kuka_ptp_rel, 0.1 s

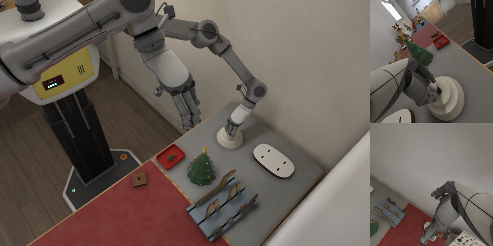R joints 114 29 -64 74 -103 95 -113, 611 106 650, 0 0 -100, 100 0 0, 104, tips 9 -10 133, 25 112 135, 7 113 135, -11 113 131. L joints 37 68 -79 47 -32 67 53, 515 546 79, -1 1 -100, -10 100 1, 26, tips 15 -29 134, 24 -72 135, 7 -72 135, -11 -73 132. Torso joints 891. Base. Camera 928 -168 1111, -45 43 -78, 67 74 2

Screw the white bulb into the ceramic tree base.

L: PTP_REL {A1 -3.63, A2 2.49, A3 2.37, A4 6.41, A5 2.74, A6 -9.96, A7 7.04}
L: GRIP(25.7)
